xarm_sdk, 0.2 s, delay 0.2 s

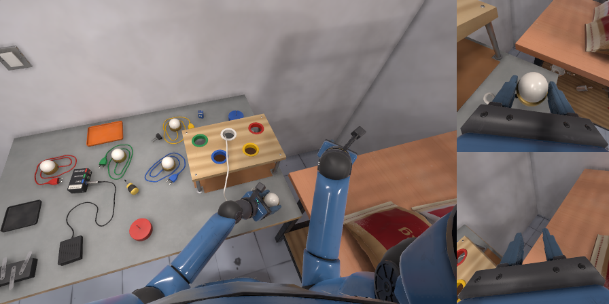R 489 -433 1129, 61 -55 -57, -67 -74 0, 40. L 414 -217 931, 32 -75 -57, -92 -39 0, 61. Base. Head -8 55. Camera 102 -10 1733, 57 -8 -82, -14 -99 0
right.set_servo_cartesian([489.2, -432.5, 1129.4, 179.8, -55.2, -41.7])
right.set_gripper_position(360)
left.set_servo_cartesian([414.0, -217.3, 930.7, 179.8, -55.0, -66.8])
left.set_gripper_position(553)
base.move(0.0, 0.0, 0.0)
head.move(-7.9, 54.9)

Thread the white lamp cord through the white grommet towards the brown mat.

right.set_servo_cartesian([489.1, -432.4, 1129.5, 179.8, -55.2, -41.7])
left.set_servo_cartesian([420.7, -255.3, 927.7, 180.1, -55.5, -70.5])
left.set_gripper_position(464)
base.move(-0.1, 0.1, 0.0)
